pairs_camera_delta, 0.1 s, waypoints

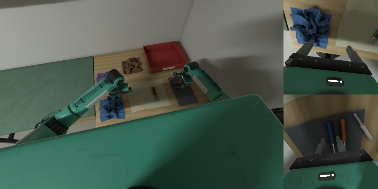R 327 -81 921, 0 46 89, -19 -87 45, 35. L -136 13 763, 0 47 88, 98 -19 10, 110. Base. Head -12 62. Camera 833, 0 -46 -89

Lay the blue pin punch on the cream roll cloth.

R: position x=-1 y=+3 z=+5 | L: position x=+0 y=+0 z=+0 rotation rx=+0.6 ry=+0.0 rz=+0.0 | base forward=+0 left=+0 turn_left=+0.0
